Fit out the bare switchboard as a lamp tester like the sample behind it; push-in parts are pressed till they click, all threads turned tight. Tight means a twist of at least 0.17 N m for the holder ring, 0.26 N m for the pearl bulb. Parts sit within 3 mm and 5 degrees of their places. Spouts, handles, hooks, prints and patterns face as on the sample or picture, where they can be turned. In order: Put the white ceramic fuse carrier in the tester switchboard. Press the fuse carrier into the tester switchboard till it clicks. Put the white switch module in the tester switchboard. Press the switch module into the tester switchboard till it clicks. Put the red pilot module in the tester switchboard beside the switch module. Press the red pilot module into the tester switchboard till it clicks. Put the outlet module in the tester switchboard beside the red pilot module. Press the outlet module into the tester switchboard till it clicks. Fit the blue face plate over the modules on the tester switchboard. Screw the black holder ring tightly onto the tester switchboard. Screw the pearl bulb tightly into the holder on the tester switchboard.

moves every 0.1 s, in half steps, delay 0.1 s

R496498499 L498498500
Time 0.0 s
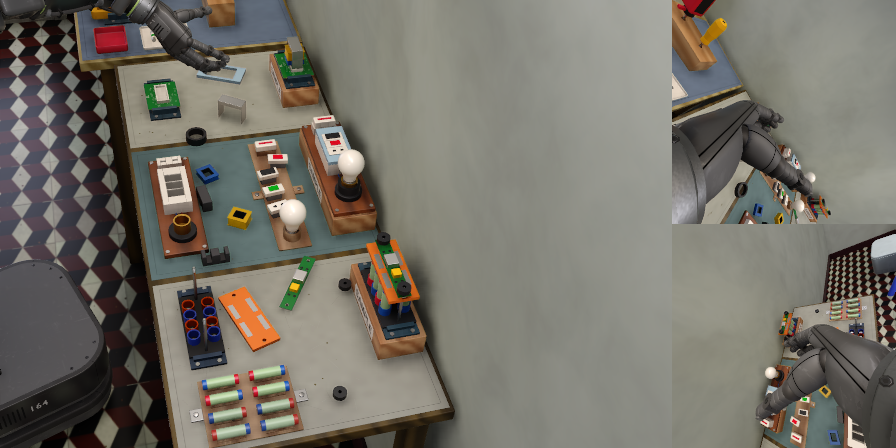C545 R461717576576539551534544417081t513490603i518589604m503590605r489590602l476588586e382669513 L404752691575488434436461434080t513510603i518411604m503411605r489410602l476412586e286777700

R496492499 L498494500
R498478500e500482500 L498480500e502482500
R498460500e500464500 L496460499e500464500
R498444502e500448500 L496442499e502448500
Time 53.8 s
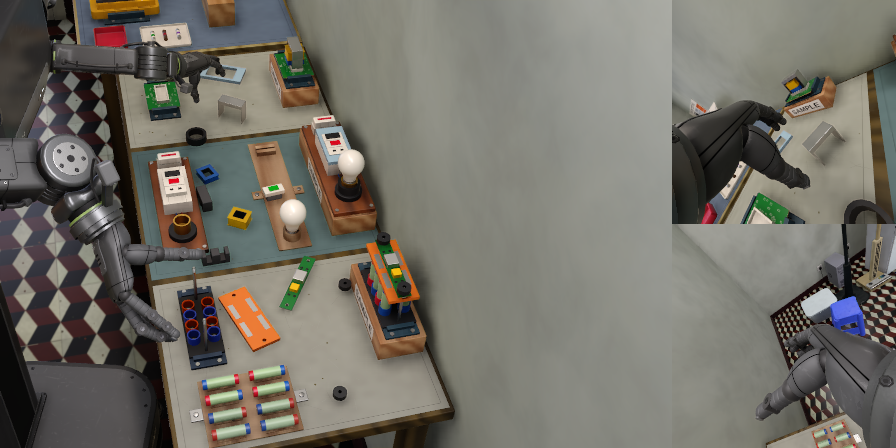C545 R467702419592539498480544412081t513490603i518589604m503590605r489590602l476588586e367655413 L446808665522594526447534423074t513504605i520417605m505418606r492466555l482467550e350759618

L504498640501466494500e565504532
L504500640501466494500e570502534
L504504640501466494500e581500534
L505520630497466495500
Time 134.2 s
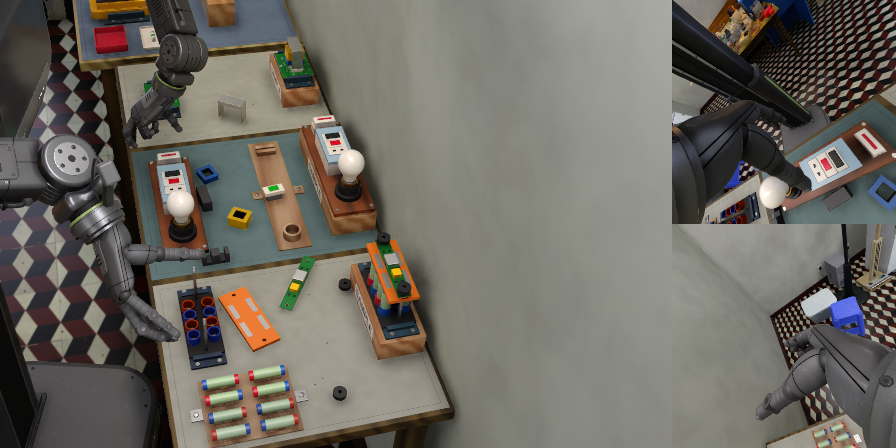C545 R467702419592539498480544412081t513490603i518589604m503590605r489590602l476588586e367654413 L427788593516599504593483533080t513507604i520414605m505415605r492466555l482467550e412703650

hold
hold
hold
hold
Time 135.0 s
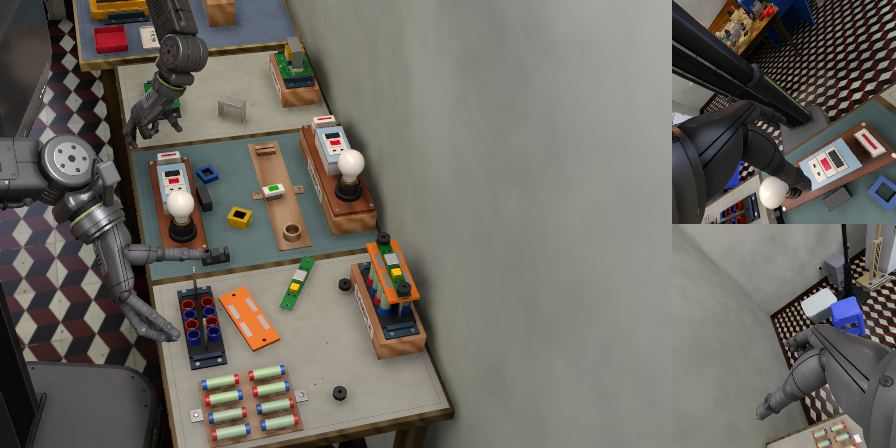C545 R467702419592539498480544412081t513490603i518589604m503590605r489590602l476588586e367654413 L427788593516599504593483533080t513507604i520414605m505415605r492466555l482467550e412703650

done
